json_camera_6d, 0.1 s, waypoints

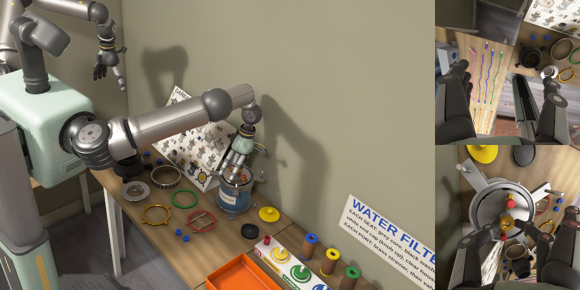R 78 92 1585, -19 87 45, -51 30 -80, 20, tips 0 -20 144, 23 96 134, 0 18 146, -23 96 134. L -440 -261 1706, -7 80 60, 76 43 -48, 126, tips 0 76 145, 23 -74 147, 0 -74 147, -23 -74 147. Base. Camera 1201, 7 -79 -60
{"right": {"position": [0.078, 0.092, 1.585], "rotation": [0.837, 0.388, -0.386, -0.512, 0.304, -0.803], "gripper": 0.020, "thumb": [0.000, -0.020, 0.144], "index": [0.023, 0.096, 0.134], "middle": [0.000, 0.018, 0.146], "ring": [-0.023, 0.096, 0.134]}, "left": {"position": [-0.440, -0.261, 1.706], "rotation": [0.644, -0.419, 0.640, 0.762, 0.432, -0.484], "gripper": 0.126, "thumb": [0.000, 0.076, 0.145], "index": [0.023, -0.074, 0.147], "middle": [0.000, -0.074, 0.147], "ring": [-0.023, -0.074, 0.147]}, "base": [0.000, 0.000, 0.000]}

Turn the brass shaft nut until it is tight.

{"right": {"position": [0.078, 0.091, 1.583], "rotation": [0.833, 0.389, -0.393, -0.519, 0.304, -0.799], "gripper": 0.006, "thumb": [0.000, 0.002, 0.135], "index": [0.023, 0.090, 0.140], "middle": [0.000, -0.013, 0.130], "ring": [-0.023, 0.089, 0.139]}, "left": {"position": [-0.440, -0.261, 1.707], "rotation": [0.644, -0.423, 0.638, 0.762, 0.435, -0.480], "gripper": 0.126, "thumb": [0.000, 0.076, 0.145], "index": [0.023, -0.074, 0.147], "middle": [0.000, -0.074, 0.147], "ring": [-0.023, -0.074, 0.147]}, "base": [0.000, 0.000, 0.000]}
